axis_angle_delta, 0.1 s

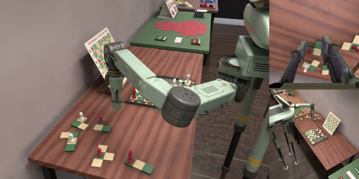R 687 59 136, -1 0 -100, -23 97 0, 35. Base. Camera 432 868 731, 18 -83 -53, -98 -22 1

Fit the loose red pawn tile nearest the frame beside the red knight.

position: 5.5 -0.1 -2.8; rotation: 0.02 -0.09 -1.00 8.0
